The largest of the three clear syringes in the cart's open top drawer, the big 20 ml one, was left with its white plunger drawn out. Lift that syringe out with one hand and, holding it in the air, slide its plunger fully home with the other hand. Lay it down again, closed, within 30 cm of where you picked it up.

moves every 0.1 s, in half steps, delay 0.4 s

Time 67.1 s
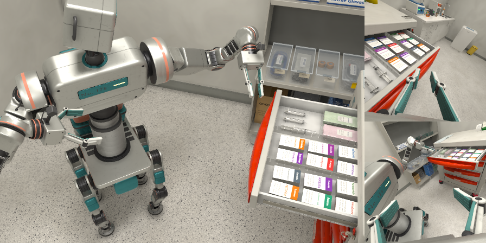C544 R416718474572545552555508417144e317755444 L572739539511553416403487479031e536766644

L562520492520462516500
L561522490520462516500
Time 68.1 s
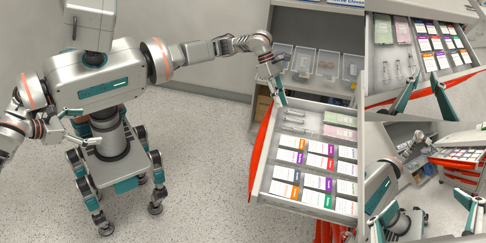C544 R416718474572545552555508417144e317755444 L599749535535579450436481426031e550740635

L539532491517468512500
L527528494512474509500
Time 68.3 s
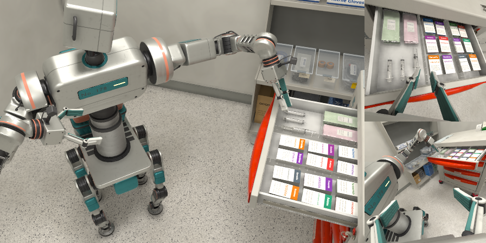C544 R416718474572545552555508417144e317755444 L603751534536584458446482418030e552734632

L518520496508482506500
L510514498505490503500
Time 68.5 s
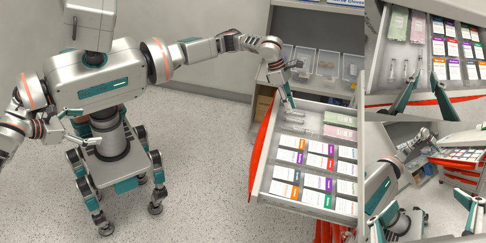C544 R416718474572545552555508417144e317755444 L608754533537587468456486411031e554729627

hold
hold
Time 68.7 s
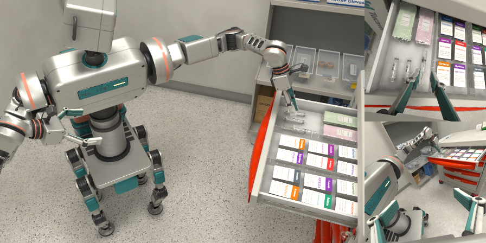C544 R416718474572545552555508417144e317755444 L611757533536590475464488407030e555724623

hold
R500500500500500500460 L500508498
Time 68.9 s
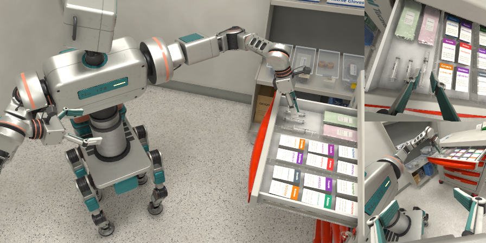C544 R416718474572545552555508417144e317755444 L612759532535591478468489406030e556723621

R500500500500500500460 L501520496
R500500500500500500460 L508544492
